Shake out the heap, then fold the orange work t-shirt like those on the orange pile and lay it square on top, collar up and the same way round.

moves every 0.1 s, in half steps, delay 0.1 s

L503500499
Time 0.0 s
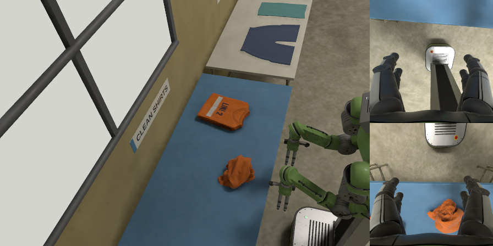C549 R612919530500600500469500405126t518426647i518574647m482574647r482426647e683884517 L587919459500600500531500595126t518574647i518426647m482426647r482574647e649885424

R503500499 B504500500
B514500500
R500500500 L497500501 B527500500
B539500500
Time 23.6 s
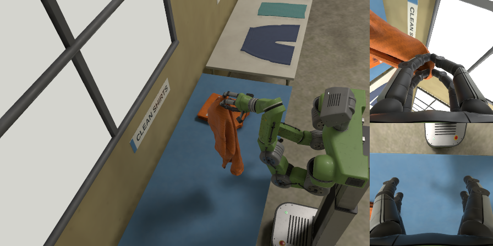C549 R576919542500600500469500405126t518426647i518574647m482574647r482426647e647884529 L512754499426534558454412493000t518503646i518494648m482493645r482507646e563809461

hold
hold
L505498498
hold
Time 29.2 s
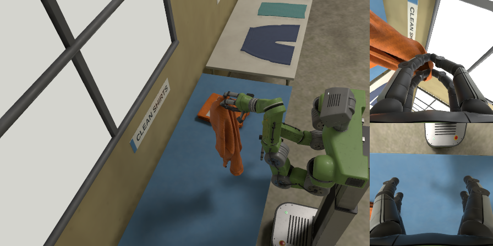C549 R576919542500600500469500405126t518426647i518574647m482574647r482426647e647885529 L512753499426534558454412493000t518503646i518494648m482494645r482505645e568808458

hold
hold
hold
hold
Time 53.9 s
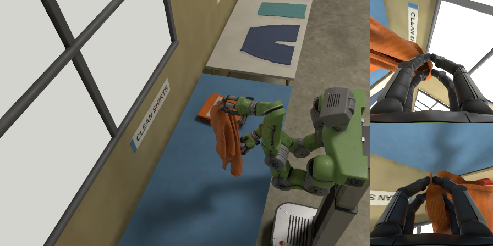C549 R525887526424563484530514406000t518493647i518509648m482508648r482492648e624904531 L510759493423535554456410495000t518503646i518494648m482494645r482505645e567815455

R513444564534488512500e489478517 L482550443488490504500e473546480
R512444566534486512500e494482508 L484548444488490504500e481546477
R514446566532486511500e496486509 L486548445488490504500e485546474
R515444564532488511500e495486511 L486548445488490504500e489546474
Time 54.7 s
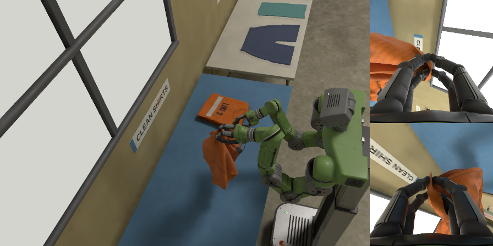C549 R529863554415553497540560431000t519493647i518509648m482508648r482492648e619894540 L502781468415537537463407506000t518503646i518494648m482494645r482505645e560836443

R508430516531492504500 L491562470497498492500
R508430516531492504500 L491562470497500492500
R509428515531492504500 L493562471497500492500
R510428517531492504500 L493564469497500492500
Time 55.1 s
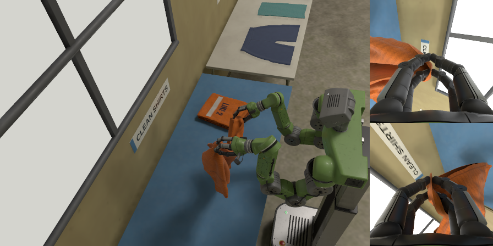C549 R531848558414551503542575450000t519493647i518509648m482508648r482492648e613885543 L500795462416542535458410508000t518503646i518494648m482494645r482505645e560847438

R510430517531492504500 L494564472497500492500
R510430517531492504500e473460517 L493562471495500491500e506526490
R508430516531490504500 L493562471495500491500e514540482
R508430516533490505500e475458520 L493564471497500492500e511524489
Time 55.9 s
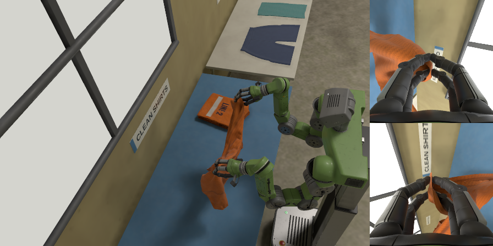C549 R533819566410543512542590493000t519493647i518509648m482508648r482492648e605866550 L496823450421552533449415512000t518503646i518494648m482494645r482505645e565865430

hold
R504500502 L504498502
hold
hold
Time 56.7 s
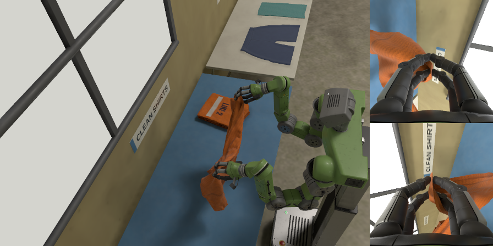C549 R533818566410542513542591494000t519493647i518509648m482508648r482492648e605867550 L496823449422553533448415512000t518503646i518494648m482494645r482505645e565865430

hold
hold
hold
hold
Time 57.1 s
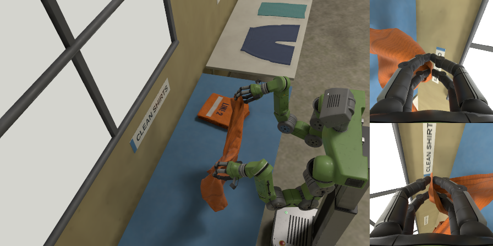C549 R533818566410542513542591494000t519493647i518509648m482508648r482492648e605867550 L496823449422553533448415512000t518503646i518494648m482494645r482505645e565865430

hold
hold
R500462485507490503500e473476513 L505516515500498494500
R497426471514480503500e452444521 L505536530503494486500
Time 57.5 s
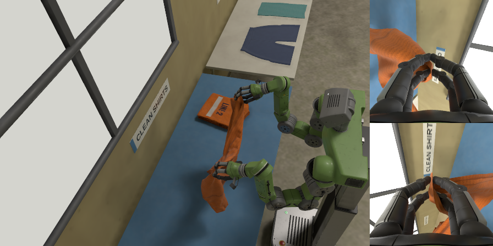C549 R533818566410542512542591495000t519493647i518509648m482508648r482492648e603865551 L496824449422553533448415512000t518503646i518494648m482495645r482505645e565865431

R495412465516476502500 L504544536504492484500
R495414465516476502500 L504544536502494484500
R496412464516474502500 L504542536503494482500
R498408462516474504500 L505542535505492483500
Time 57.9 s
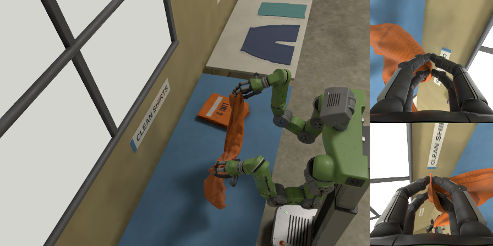C549 R531799558408540501540591513000t519493647i518509648m482508648r482492648e597848553 L496834457427561531438422507000t518503646i518494648m482495645r482505645e569867438

R498410462516476504500 L505542535504492484500m500541467
R496412464516476504500 L503544534504494484500
R495412465516476504500 L503544534505494483500
R496412464516474504500 L503544534505492483500
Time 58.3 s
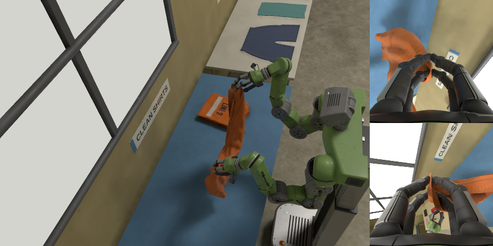C549 R530780550409539489535589531000t519493647i518509648m482508648r482492648e593829554 L497844465433569529428430501000t518503646i518494648m482495645r482505645e571870442

R496410464517474507500 L504544536502492484500
R496410464517476507500 L504544536502494484500
R496410464515476506500 L505542535505494483500
R496410462516476504500 L505542535505492483500
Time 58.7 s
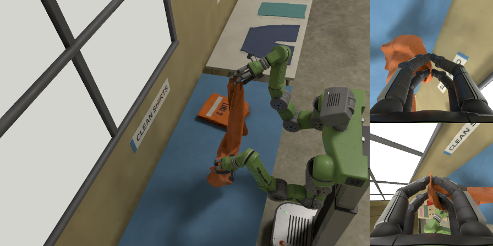C549 R527762542411540477526585547000t520493647i518509648m482508648r482492648e591810553 L497854473441576527420440495000t518503646i518494648m482495645r482506645e573872446

R496410462516476504500 L503544534504492484500
R497416464515478506500 L504540532504494484500
R502446479508486506500 L503524519
R506478492
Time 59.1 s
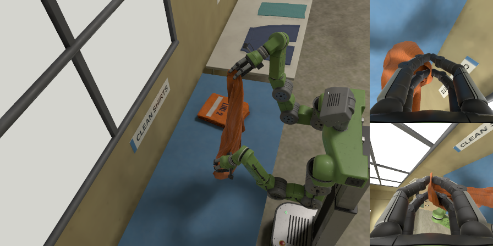C549 R526744535415542466515579559000t520493647i518509648m482507648r482492648e592793550 L497863480449582527414450489000t518503646i518494648m482495644r482506645e573874449

hold
hold
hold
hold
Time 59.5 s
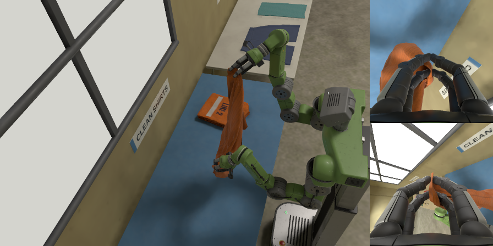C549 R526743534415541466514579560000t520493647i518509648m482507648r482492648e592793551 L497863480449582527414450489000t518503646i518494648m482495644r482506645e573874449

hold
Lt500468477i500547460m500540469r500460468
Lt500483487i500532476m500525483r500474482
Lt500510498i500498494m500495498r500504497
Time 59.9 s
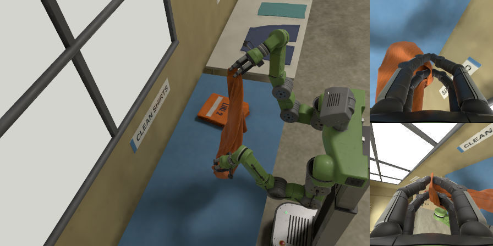C549 R526743534415540466514579560000t520493647i518509648m482507648r482492648e592793551 L497863480449581527414450489000t518503646i518494648m482495645r482506645e573874449

Lt500528500i500475499m500474502r500525501
Li500471500m500470502r500529501
Lt500520501i500475502m500473502r500526502
Lm500489501r500511501
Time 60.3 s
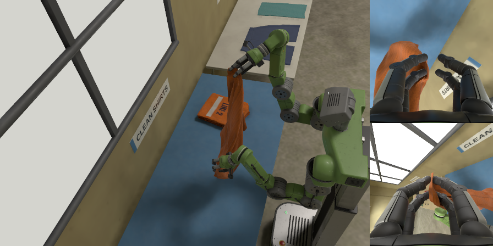C549 R526743534415540466514579559000t520493647i518509648m482507648r482492648e592793551 L497863480449582527414450489038t518528646i518474646m482472646r482528646e573874449

Lt500503500m500498500
L504496495503498499500t500503500i500496500m500499500r500501500
L507486477510494496500m500499500r500501500
L510476459516492493500t500504500i500496500m500497500r500503500
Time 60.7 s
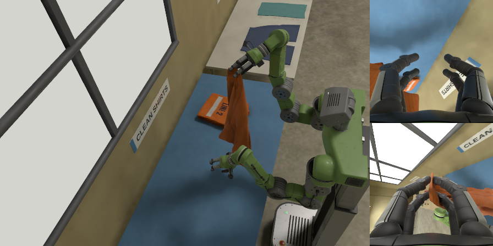C549 R526743534415540466514579559000t520493647i518509648m482507648r482492648e592793551 L498863480449581528414451487052t518534646i518466646m482465646r482535646e572874448

R503498497 L514470451520490493500t500504500i500497500m500497500r500503500
L514470451521490491500i500497500m500497500r500503500
L511470453521490491500t500504500i500496500m500496500r500504500
L511470453520490493500
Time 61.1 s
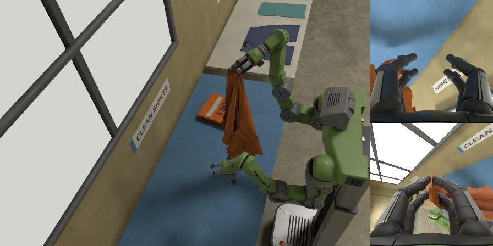C549 R526743534415540466514579560000t520493647i518509648m482507648r482492648e592793551 L500857470451580536413458474059t518538646i518463646m482462646r482538646e573870440

L513472453520490493500t500505500i500495500m500495500r500505500
L515472454521490491500
L516480466518492492500
L513490484510496498500
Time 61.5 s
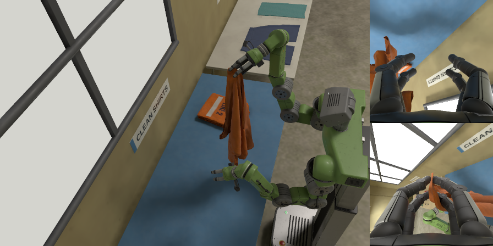C549 R526743534415540466514579560000t520493647i518509648m482507648r482492648e592793551 L502851460453576544413468462069t518543646i518458646m482458646r482542646e575867433

hold
hold
hold
hold
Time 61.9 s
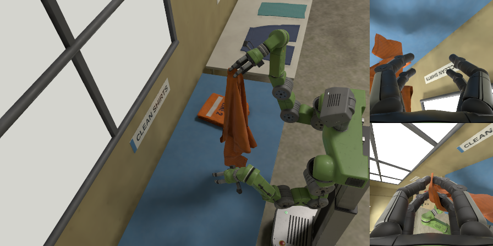C549 R526743534415540466514579560000t520493647i518509648m482507648r482492648e592793551 L503850459453575546413470460070t518543646i518457646m482457646r482543646e575867433

hold
hold
hold
hold
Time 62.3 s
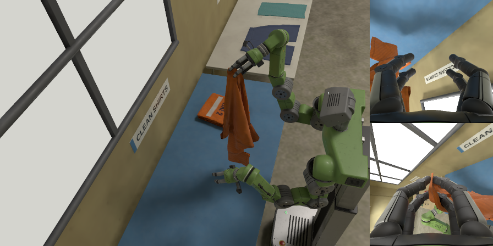C549 R526743534415540466514579560000t520493647i518509648m482507648r482492648e592793551 L503850459453575546413470460070t518543646i518457646m482457646r482543646e575867433

hold
hold
hold
hold
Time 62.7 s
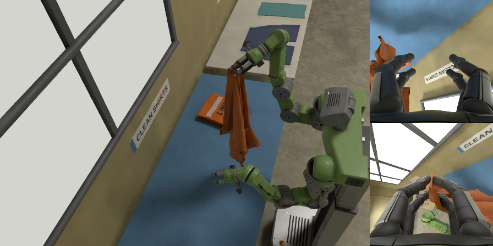C549 R526743534415540466514579560000t520493647i518509648m482507648r482492648e592793551 L503850459453575546413470460070t518543646i518457646m482457646r482543646e575867433

hold
hold
hold
hold
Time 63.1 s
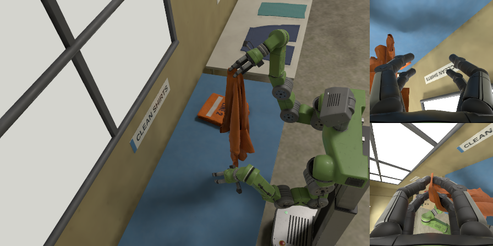C549 R526743534415540466514579560000t520493647i518509648m482507648r482492648e592793551 L503850459453575546413470460070t518543646i518457646m482457646r482543646e575867433

hold
hold
hold
hold
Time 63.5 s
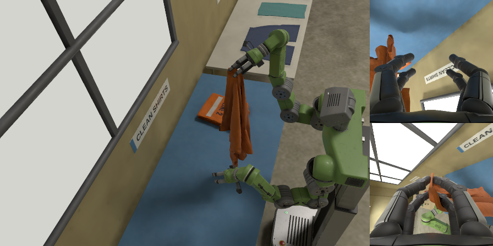C549 R526743534415540466514579560000t520493647i518509648m482507648r482492648e592793551 L503850459453575546413470460070t518543646i518457646m482457646r482543646e575867433

hold
hold
hold
hold
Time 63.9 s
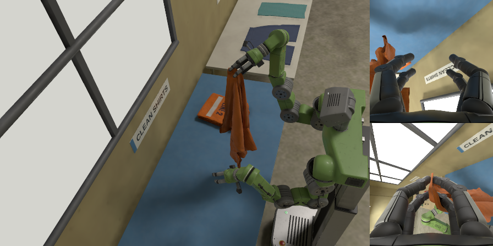C549 R526743534415540466514579560000t520493647i518509648m482507648r482492648e592793551 L503850459453575546413470460070t518543646i518457646m482457646r482543646e575867433

hold
hold
hold
hold
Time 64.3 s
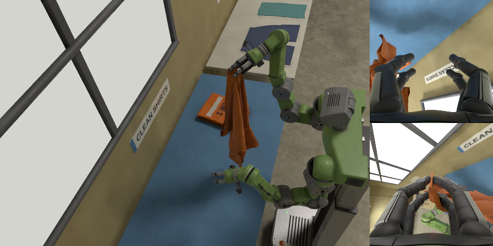C549 R526743534415540466514579560000t520493647i518509648m482507648r482492648e592793551 L503850459453575546413470460070t518543646i518457646m482457646r482543646e575867433

hold
hold
hold
hold
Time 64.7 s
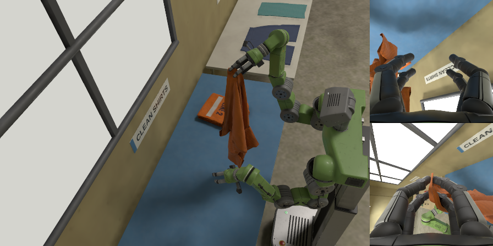C549 R526743534415540466514579560000t520493647i518509648m482507648r482492648e592793551 L503850459453575546413470460070t518543646i518457646m482457646r482543646e575867433

hold
hold
hold
hold
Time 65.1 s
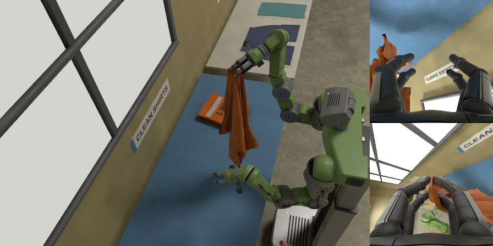C549 R526743534415540466514579560000t520493647i518509648m482507648r482492648e592793551 L503850459453575546413470460070t518543646i518457646m482457646r482543646e575867433

hold
hold
hold
hold
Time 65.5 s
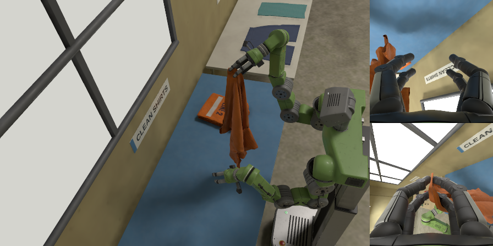C549 R526743534415540466514579560000t520493647i518509648m482507648r482492648e592793551 L503850459453575546413470460070t518543646i518457646m482457646r482543646e575867433

hold
hold
hold
hold
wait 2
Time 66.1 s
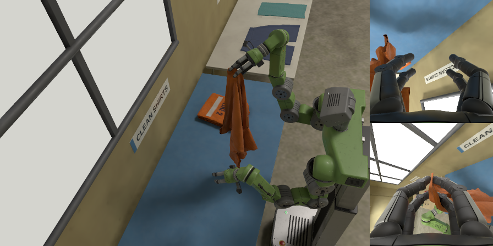C549 R526743534415540466514579560000t520493647i518509648m482507648r482492648e592793551 L503850459453575546413470460070t518543646i518457646m482457646r482543646e575867433

hold
hold
hold
hold
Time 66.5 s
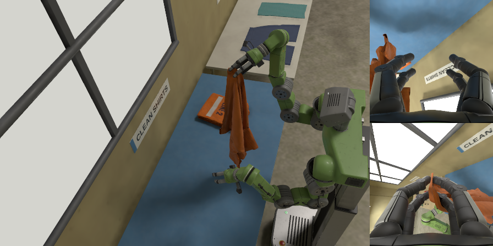C549 R526743534415540466514579560000t520493647i518509648m482507648r482492648e592793551 L503850459453575546413470460070t518543646i518457646m482457646r482543646e575867433

hold
hold
hold
hold
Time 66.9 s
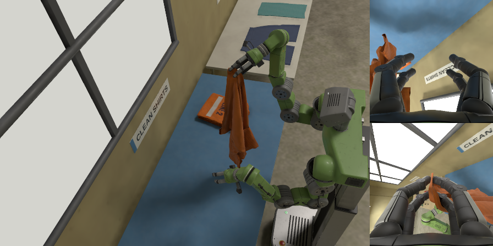C549 R526743534415540466514579560000t520493647i518509648m482507648r482492648e592793551 L503850459453575546413470460070t518543646i518457646m482457646r482543646e575867433

hold
hold
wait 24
R492528484496508500500e474536485 L496516494493502501500
R481556466489516500500 L488534486484506502500
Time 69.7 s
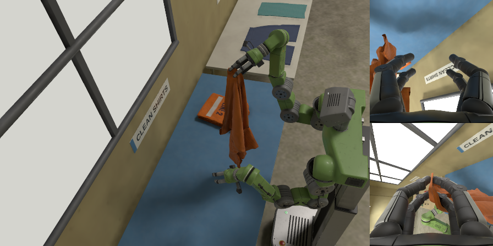C549 R526744534415540466514579559000t520493647i518509648m482507648r482492648e590796550 L503850459453575546413469461070t518543646i518457646m482457646r482543646e575868433

R475570455486520498500 L483542482481508503500
R476566453488520497500 L483540482481508503500
R478568454488518497500 L486540481481508503500
R483566456487518499500 L487538484481508503500
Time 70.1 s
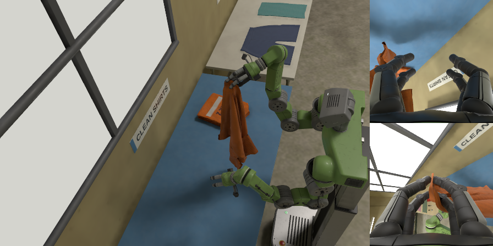C549 R520759525411538475523584549000t520493647i518509648m482507648r482492648e584813538 L499860456454580538412463471070t518543646i518457646m482457646r482543646e576870434

R484568459487520499500 L488540486481508503500
R484568465488518497500 L488538486482508501500
R499568491491514496500 L494530493487504499500
R518568518493512495500 L502524501493502497500
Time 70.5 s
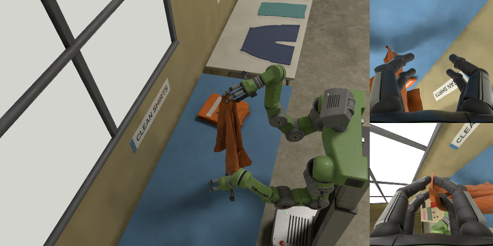C549 R516774517408537484529588537000t520493647i518509648m482507648r482492648e583829528 L496868452455584530411459481070t518543646i518457646m482457646r482543646e576872435

R529570534496510494500 L508520508493502495500
R532570537496510494500 L509516510493502495500
R531570535496510494500 L508516508495502496500
R530570532496508494500 L507518505496502494500
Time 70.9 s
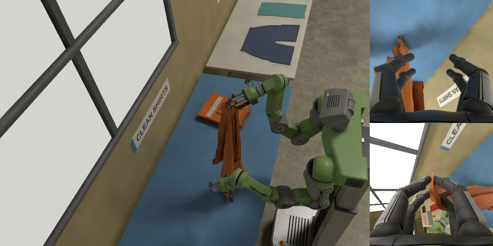C549 R521789524408539490534589531000t519493647i518509648m482508648r482492648e588843530 L496873453458587526409461484070t518543646i518457646m482457646r482543646e578873436

R528570531498508495500 L506518502494502493500
R527570529497510492500 L505518504494502493500
R528570531497510492500 L507518505496502494500
R528570531496510494500 L507518505495502496500
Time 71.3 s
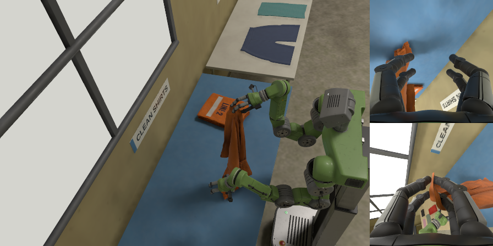C549 R527805530409542495539588527000t519493647i518509648m482508648r482492648e594856533 L497878454463590524407466487070t518543646i518457646m482457646r482543646e578872437

R530570532496510494500 L507518505495502496500
R530570532496510494500 L507518505494502493500
R527570533496510494500 L507518505494502493500
R526570532496510494500 L507520505495504496500
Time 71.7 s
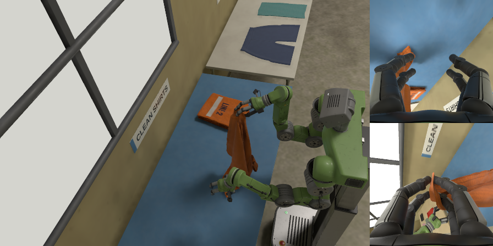C549 R533820538411545500544587521000t519493647i518509648m482508648r482492648e601870536 L498882455468592521405469490070t518543646i518457646m482457646r482543646e578872438

R528570531498510495500 L507520505495504496500
R528570531498510495500 L507518505496502494500
R528570531496510494500e555550503 L507518505494502493500
R528570531497508492500 L507518505494502493500
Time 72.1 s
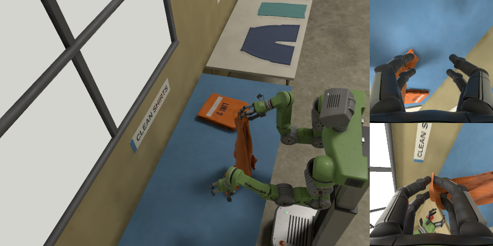C549 R538836545412547506548586516000t519493647i518509648m482507648r482492648e611882537 L499886456472594518404473493070t518543646i518457646m482457646r482543646e579872439

R532570533496506488500 L508516508496500494500
R534570533496504483500 L508514512497500497500
R536570534498502480500 L509514515497500497500
R536570534498502480500 L509516515496500494500
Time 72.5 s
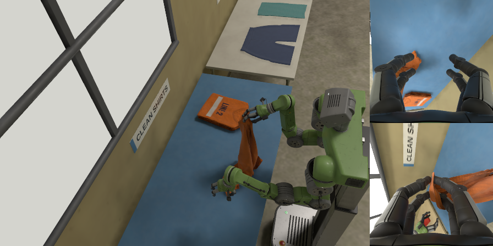C549 R545851552417556508556582512000t519493647i518509648m482508648r482492648e621890538 L500890458476596515403476494070t518543646i518457646m482457646r482543646e579873440

R536568534498502480500 L507514514496500494500
R536568534498502480500 L507512514497500497500
R536570534498502480500 L509514515497500497500e499508508
R536570534498502480500 L510514513498500495500e496506509
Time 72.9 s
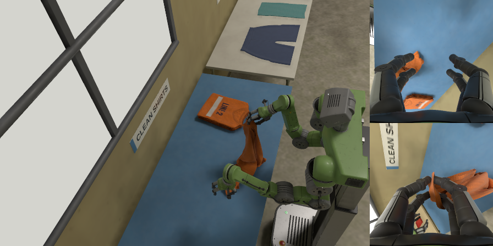C549 R552867559426567507568573510000t519493647i518509648m482508648r482493648e630894537 L502894461479597513402480495070t518543646i518457646m482457646r482543646e579873441

R536570534498502478500 L510512513498500495500e497502507
R536570534498502478500 L510514513496500494500e497502507
R536570532498502480500 L509516515496500494500
R536570532498502480500 L507514514497500497500
